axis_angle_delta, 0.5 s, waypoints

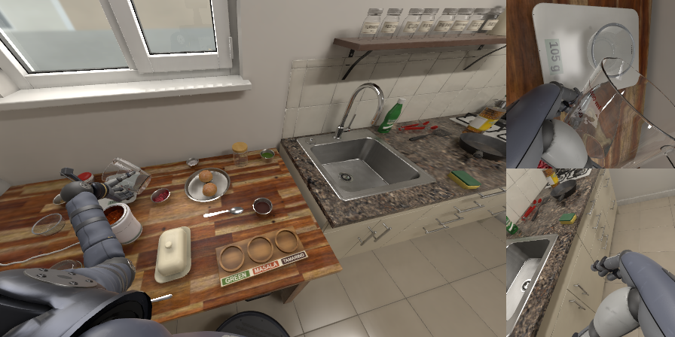R 351 -512 313, 67 47 -58, 46 -87 -18, 96, tips 15 -12 123, 21 106 124, 4 106 125, -13 107 122, -28 104 102. L 468 692 109, 95 -15 -29, 18 -51 84, 96, tips 14 13 122, 20 -109 123, 4 -105 126, -13 -102 122, -28 -101 104. Base. Head 16 44. Camera 130 24 677, 69 20 -69, 28 -96 0

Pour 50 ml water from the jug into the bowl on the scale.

right position: 0.0 -0.1 0.0
left position: 0.0 0.0 0.3; rotation: -0.99 0.15 -0.03 1.4; gripper: 9.0; thumb: 0.3 -4.6 0.3; index: 0.0 2.9 0.6; middle: 0.1 1.3 0.1; ring: 0.0 0.0 0.0; little: 0.0 0.0 0.0
base: 0.0 0.0 0.0
